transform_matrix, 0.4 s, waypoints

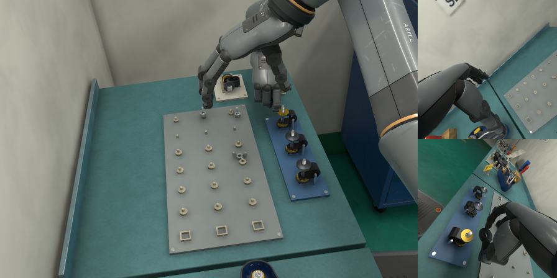R 426 -228 85, 1 0 -100, 6 100 0, 15, tips 17 24 108, 26 67 110, 6 44 65, -13 42 58. L 497 92 369, 0 0 -100, -100 0 0, 96, tips 17 13 122, 29 -106 123, 6 -107 125, -18 -107 121. Camera 516 642 753, 7 -75 -66, -100 -1 -8
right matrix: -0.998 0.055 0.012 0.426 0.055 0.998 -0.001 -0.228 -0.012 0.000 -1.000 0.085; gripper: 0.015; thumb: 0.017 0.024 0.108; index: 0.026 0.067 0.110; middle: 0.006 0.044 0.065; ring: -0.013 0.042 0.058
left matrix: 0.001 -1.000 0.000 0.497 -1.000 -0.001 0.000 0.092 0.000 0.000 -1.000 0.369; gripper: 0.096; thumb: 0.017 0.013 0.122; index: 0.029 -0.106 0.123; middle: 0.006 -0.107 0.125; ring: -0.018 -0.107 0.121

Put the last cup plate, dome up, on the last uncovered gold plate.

right matrix: -0.998 0.055 0.010 0.411 0.055 0.998 -0.001 -0.232 -0.010 -0.001 -1.000 0.081; gripper: 0.001; thumb: 0.018 0.026 0.106; index: 0.026 0.062 0.107; middle: 0.006 0.044 0.066; ring: -0.013 0.041 0.059
